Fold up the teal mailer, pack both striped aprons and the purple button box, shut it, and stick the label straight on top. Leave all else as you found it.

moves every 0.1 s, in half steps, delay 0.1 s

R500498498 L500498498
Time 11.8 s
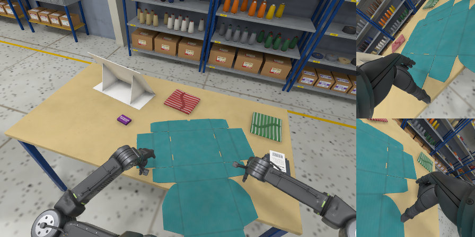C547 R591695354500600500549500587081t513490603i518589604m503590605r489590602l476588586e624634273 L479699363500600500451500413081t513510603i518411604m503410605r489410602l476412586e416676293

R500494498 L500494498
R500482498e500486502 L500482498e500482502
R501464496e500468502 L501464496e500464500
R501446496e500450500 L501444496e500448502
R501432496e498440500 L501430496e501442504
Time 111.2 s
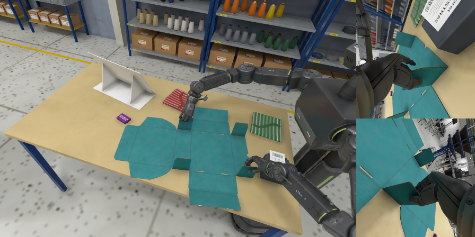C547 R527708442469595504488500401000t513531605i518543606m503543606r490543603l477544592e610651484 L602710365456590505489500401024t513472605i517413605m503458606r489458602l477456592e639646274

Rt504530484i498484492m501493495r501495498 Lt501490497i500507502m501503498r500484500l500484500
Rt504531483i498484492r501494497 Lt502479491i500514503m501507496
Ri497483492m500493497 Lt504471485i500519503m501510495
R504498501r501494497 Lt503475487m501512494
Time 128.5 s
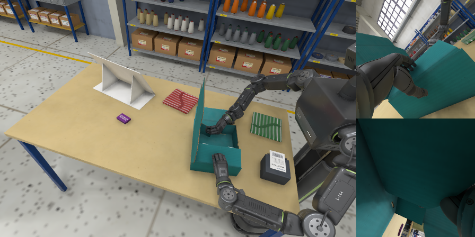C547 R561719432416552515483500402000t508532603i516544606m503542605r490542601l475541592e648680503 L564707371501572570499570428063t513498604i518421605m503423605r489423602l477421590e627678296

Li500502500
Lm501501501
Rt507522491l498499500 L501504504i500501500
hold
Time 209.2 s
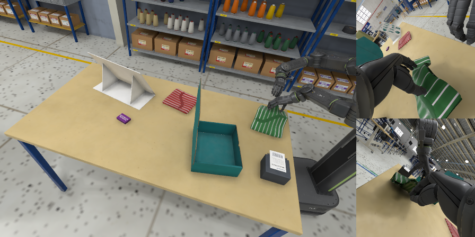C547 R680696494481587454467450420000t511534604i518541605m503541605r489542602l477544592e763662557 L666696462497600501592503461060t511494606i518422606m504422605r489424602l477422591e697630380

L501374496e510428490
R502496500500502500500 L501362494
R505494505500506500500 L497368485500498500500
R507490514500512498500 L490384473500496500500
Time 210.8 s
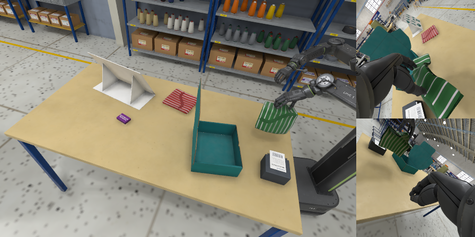C547 R688684519469593482417464458000t511534604i518541605m503541605r489542602l477544592e787638565 L644661423497600501598503480060t511494606i518422606m504422605r489425602l477424591e706615352

R522466556508550492500 L450486401500486502500e519502461
R519468553508548493500 L451486405500486502500e515504469
R514476540505536495500 L464490431e511504478
L480494459
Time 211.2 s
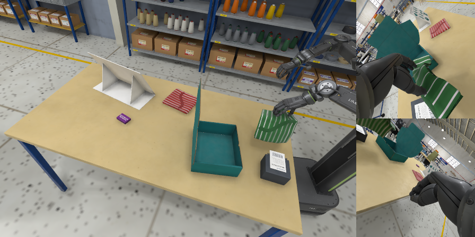C547 R691680526469595491408468475000t511534604i518541605m503541605r489542602l477544592e793633565 L638659410497600500599503486060t511494606i518422606m504422605r489425602l477424591e709616346

R504492511 L494496482
L499496494500498500500
hold
hold
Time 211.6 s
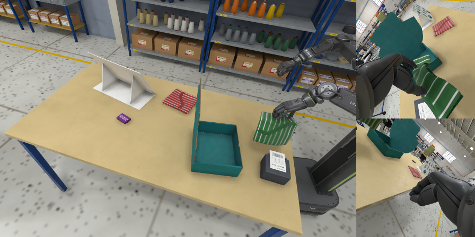C547 R691679528470595493407469479000t511534604i518541605m503541605r489542602l477544592e794632565 L637659408497600500599503487060t511494606i518422606m504422605r489425602l477424591e710616345

hold
hold
B502501500
B509503500
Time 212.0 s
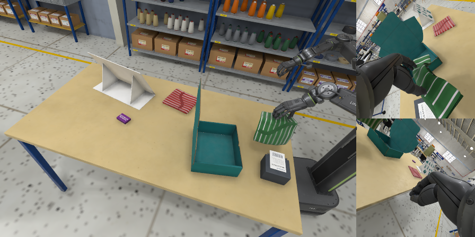C547 R691679528470595493407469479000t511534604i518541605m503541605r489542602l477544592e794632565 L636659408497600500599503487060t511494606i518422606m504422605r489425602l477424591e709616345

B518507501
L497502497 B528512501
R495502495 B538515501
B546518501
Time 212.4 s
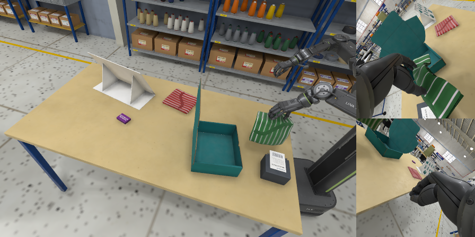C547 R680679525470595493407469479000t511534604i518541605m503541605r489542602l477544592e782632562 L626659405497600500599503488060t511494606i518422606m504422605r489425602l477424591e698616342

B551520502
B555522501
B558523501
B559524502
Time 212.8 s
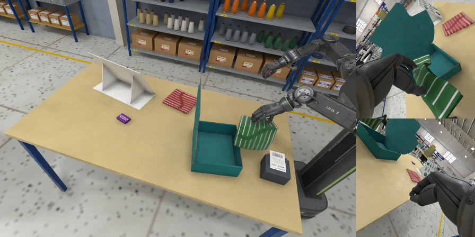C547 R653679517470595493407469478000t511534604i518541605m503541605r489542602l477544592e759632556 L599659397497600500599503488060t511494606i518422606m504422605r489425602l477424591e676616336

B557523502
B554522502
B549520501
B543517501
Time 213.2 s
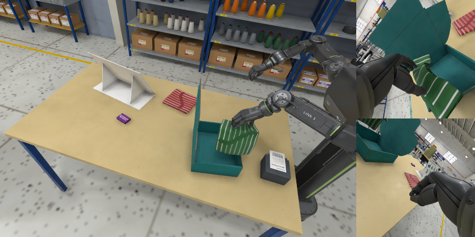C547 R632679511470595493408469478000t511534604i518541605m503541605r489542602l477544592e735632549 L579659391497600501599503488060t511494606i518422606m504422605r489425602l477424591e653616329

B535514501
B527511501
B517507500
hold
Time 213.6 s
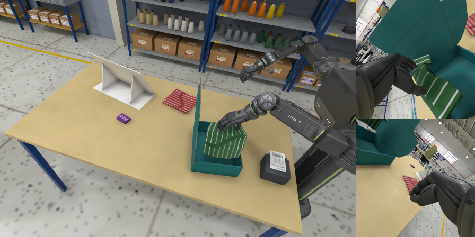C547 R619679507470595493408469478000t511534604i518541605m503541605r489542602l477544592e723632546 L567659387497600501599503489060t511494606i518422606m504422605r489425602l477424591e641616325

hold
hold
hold
hold
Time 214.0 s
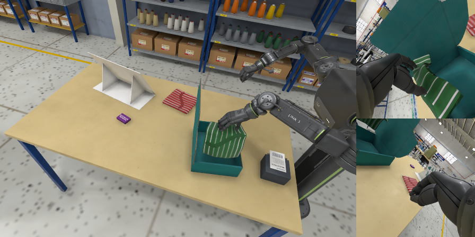C547 R620679508470595492408469478000t511534604i518541605m503541605r489542602l477544592e722632546 L568658387497600500599503489060t511494606i518422606m504422605r489425602l477424591e641616325

hold
hold
hold
L504502499
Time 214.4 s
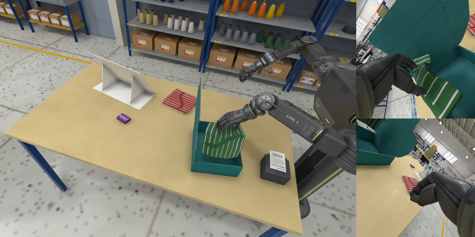C547 R620679507470595492408469478000t511534604i518541605m503541605r489542602l477544592e722632546 L567659387497600500599503489060t511494606i518422606m504422605r489425602l477424591e640616325

L501534504
L496570509
L494600511
L494616509
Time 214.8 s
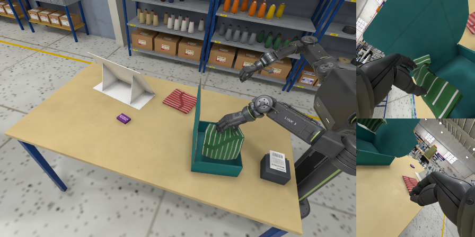C547 R620679507470595492408469478000t511534604i518541605m503541605r489542602l477544592e722632546 L566667388497600500599503489060t511494606i518422606m504422605r489425602l477424591e639620326

L496620509e482550515
L497618514e481548520
L500608527e479542530
L505596544
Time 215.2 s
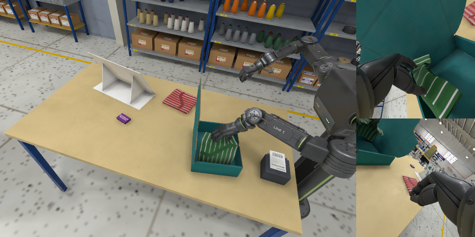C547 R620679507470595493408469478000t511534604i518541605m503541605r489542602l477544592e722632546 L565687391497600500599503489060t511494606i518422606m504422605r489425602l477424591e636627329

L507584559
L510576568
L511572570
L512568568
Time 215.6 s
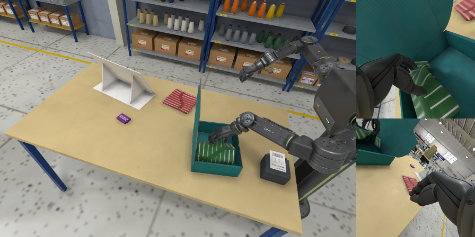C547 R620679507470595492408469478000t511534604i518541605m503541605r489542602l477544592e722632546 L566698400497600500599503488060t511494606i518422606m504422605r489425602l477424591e632633337

L513568562
L510566556
L508566547e488536553
L507566541
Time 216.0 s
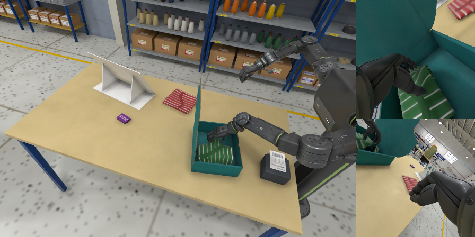C547 R620679507470595492408469478000t511534604i518541605m503541605r489542602l477544592e722632546 L567709409497600500599503489060t511494606i517422606m504422605r489425602l477424591e629640345

L508566537
L507562532
L507546522
hold
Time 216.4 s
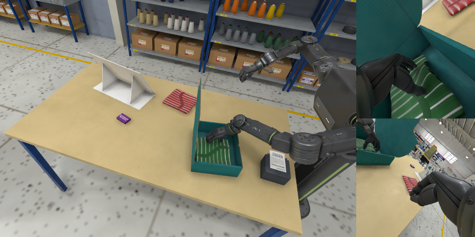C547 R620679507470595492408469478000t511534604i518541605m503541605r489542602l477544592e722632546 L568719415497600500599503489060t510494606i517422606m504422605r489425602l477424591e629646352

hold
hold
hold
hold
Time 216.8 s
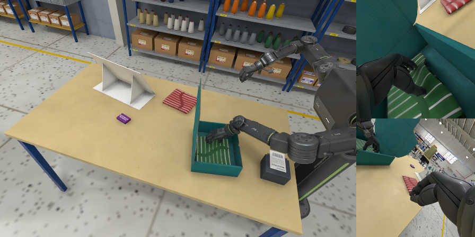C547 R620679507470595492408469478000t511534604i518541605m503541605r489542602l477544592e722632546 L568720415497600500599503488060t510494606i517422606m504422605r489425602l477424591e629647352

Lt501485500i500510501m500505500
Lt500499500i500500501m500501500
Lt500501500i500499500m500499500r500499500l500499500
Lt500501500i500499500m500498500r500498500l500498499
Lt500502501i500498500m500498500r500497500l500497499
L500498498t500502501i500497500m500497500r500496500l500496499
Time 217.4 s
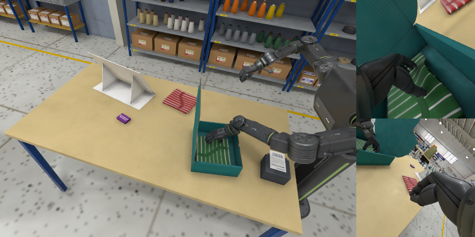C547 R620679507470595492408469478000t511534604i518541605m503541605r489542602l477544592e722632546 L568720416497600500599503489065t510498606i518420606m504420605r489423602l477424591e629647352

Lt501508499i500494499m500493500r500489500l500492496
Lt502508498
Lt502507498i500496499l500494497
Lt501505499l499495497
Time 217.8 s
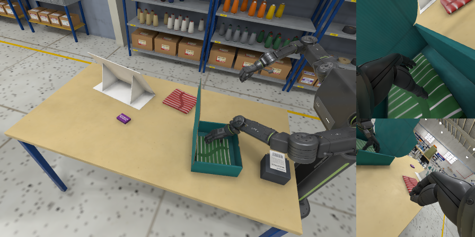C547 R620679507470595492408469478000t511534604i518541605m503541605r489542602l477544592e722632546 L568720416497600500599503489078t511504605i518414605m504413605r489413602l478419589e629647352

Lt501503499r500499500l499495497
hold
hold
Lt500501500
hold
